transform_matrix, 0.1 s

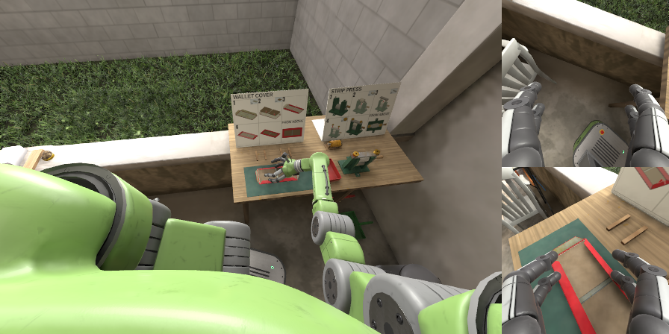R 560 17 41, 6 74 -67, 98 -18 -11, 81, tips 18 -49 147, 18 48 147, -18 49 146, -18 -48 147. L 166 457 198, 50 33 -80, 64 -76 8, 126, tips 18 74 147, 18 -74 147, -18 -74 147, -18 74 147. Base. Camera 98 17 811, 51 13 -85, 24 -97 0
right matrix: 0.208 0.976 0.062 0.560 0.643 -0.184 0.743 0.017 0.737 -0.115 -0.666 0.041; gripper: 0.081; thumb: 0.018 -0.049 0.147; index: 0.018 0.048 0.147; middle: -0.018 0.049 0.146; ring: -0.018 -0.048 0.147
left matrix: 0.583 0.644 0.496 0.166 0.557 -0.761 0.333 0.457 0.592 0.082 -0.802 0.198; gripper: 0.126; thumb: 0.018 0.074 0.147; index: 0.018 -0.074 0.147; middle: -0.018 -0.074 0.147; ring: -0.018 0.074 0.147
base: 0.000 0.000 0.000

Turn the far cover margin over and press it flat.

right matrix: 0.208 0.976 0.060 0.555 0.643 -0.182 0.744 0.015 0.737 -0.116 -0.665 0.037; index: 0.018 0.049 0.147; ring: -0.018 -0.049 0.146
